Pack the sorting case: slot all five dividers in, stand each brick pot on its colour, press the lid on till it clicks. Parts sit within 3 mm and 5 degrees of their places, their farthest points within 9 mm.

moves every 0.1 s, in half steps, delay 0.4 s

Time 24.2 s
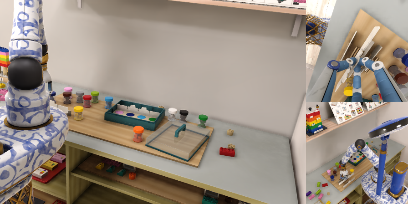C521 R377625569501600501536499593000t500490646i505504645m495504645e388500518

R606500509500498500500
R608502509500498500500
R607500511
R607500511500498500500
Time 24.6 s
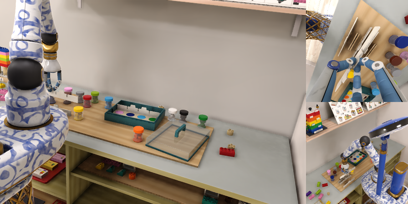C521 R394616571500600500535500594000t500490646i505504645m495504645e396496513

R607500511
R606500509
R606500509501498497500
R606500509
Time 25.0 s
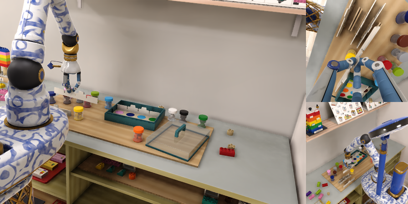C521 R416617573499600500534500594000t500490646i505504645m495504645e405497516

R607500511500498500500
R607500511500498500500
R607500511
R606500509502498499500
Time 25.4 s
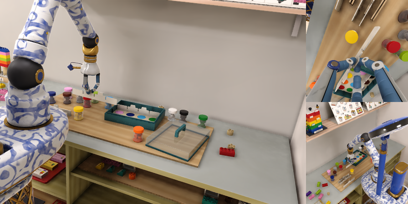C521 R439617575500600501533500595000t500490646i505504645m495503645e415500519

R606500509
R604504510500498500500
R590518510
R570534507501498497500
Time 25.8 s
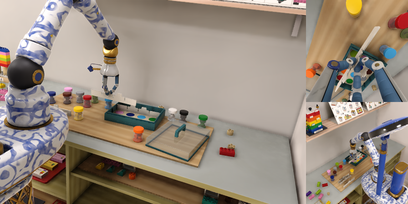C521 R462617577499600500531500595000t500490646i505504645m495503645e426506523

R541540503
R515538499
R500524500
R498508501500500500500
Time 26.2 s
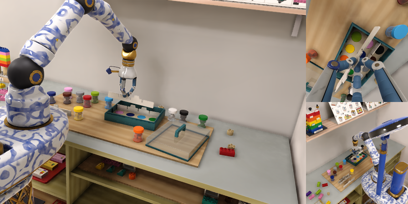C521 R481620579499600500530500595000t500490646i505504645m495504645e437514526

hold
hold
R500508500
R502514499
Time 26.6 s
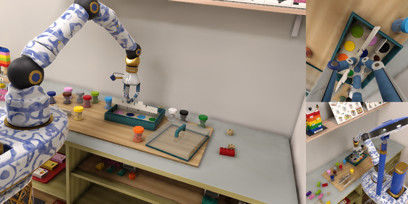C521 R483626579499600500530500595000t500490646i505504645m495504645e439517528

R502518499
R502516499
R502512499
R500506500
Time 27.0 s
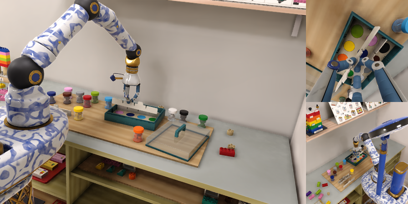C521 R483627579499600500530500595000t500490646i505504645m495504645e439518529

R500506500
R500508500501500502500
R502508499
R504506499499500498500
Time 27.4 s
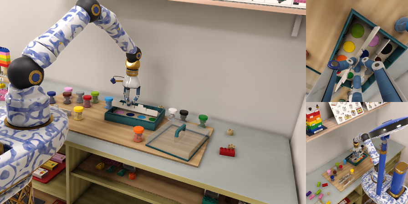C521 R483630579499600500530500595000t500490646i505504645m495504645e440519529

R502506499499500496500
R499508498499500496500
R497512499499500496500
R498512501499500496500
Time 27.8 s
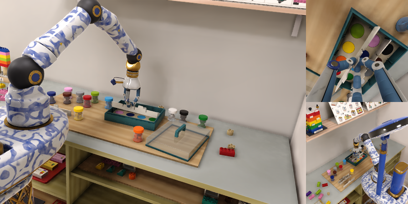C521 R484631579499600501530500595000t500490646i505504645m495503645e441520530

R500510500
hold
hold
hold
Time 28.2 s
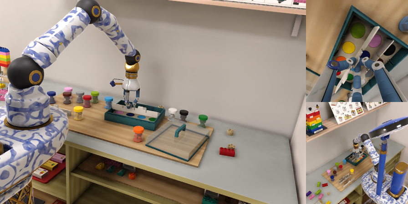C521 R483633579502600500530500595000t500490646i505504645m495504645e440521531

R500498500t500511494i487492491m513492491
R502494499t500501500i499500500m501500500
Rt500499500i501500500m499500500
Rt500499500i501500500m499500500
R500496500t500498499i501500499m498500499
R500494500t500498499i502501499m498501499
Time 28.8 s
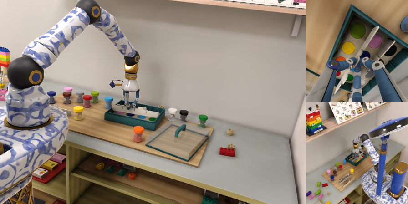C521 R483634579502600499530500595000t500490646i506504645m495504645e440521531

R500482500t500491500i508504500m490505500
R501470497t500486500i515508501m483509500
R514466485t500485500i516509501m483509501
R528474470501500502500t500491500i511506501m489506501
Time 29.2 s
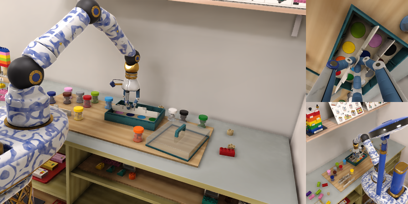C521 R483633579502600499530500595005t500487646i508505646m493505646e439521531

R529490467
R522504476501500502500
R511516488
R505522496
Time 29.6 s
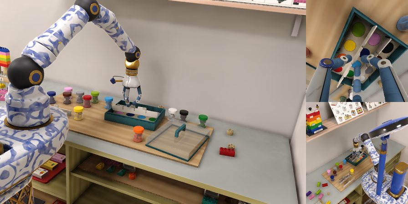C521 R485627577502600500530500596036t500473646i521512646m478513646e440517528

R499524498
R498526501
R500528500i502501500e502514512
R500526500m499501500e502514512
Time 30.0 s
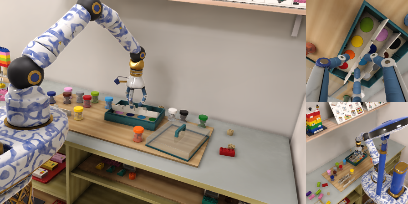C521 R489629573501600500530500596040t500471646i524514647m476514646e442518526

R498516501500500500500m498501501e500508506
Ri503501501
hold
hold
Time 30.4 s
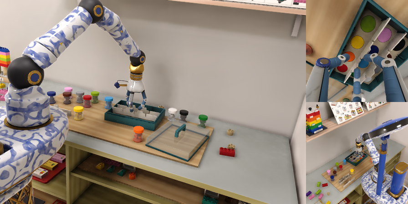C521 R489633573501600500530500595040t500471646i524514646m476514646e443521528

R496488499m498501501
R487474500t500502500i500500501m500499501
R459472503t500508500i493496500m507496500
R429484507500502500500t500511500i489494500m511494500
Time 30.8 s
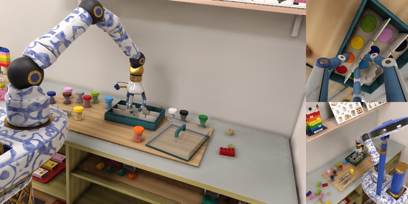C521 R489634573501600501530499595041t500471646i524514646m476514646e443521528

R406492510t500506500i494497499m506497499
R396496509498502501500t500506498i491495496m509495496
R394498510t500501500i498499500m502498500
R394500510499502503500t500503499i496497499m504497499
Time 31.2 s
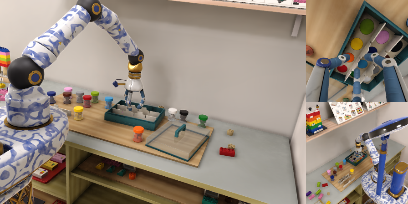C521 R483630573501600501530499595036t500475646i523513647m477513647e438516527

R396500509t500510496i488493494m512493494
R396498509500502500500t500500501i500500501m500500501
R396500509500502500500t500501500i498499499m503498499
R394500510t500506497i492495496m509495495
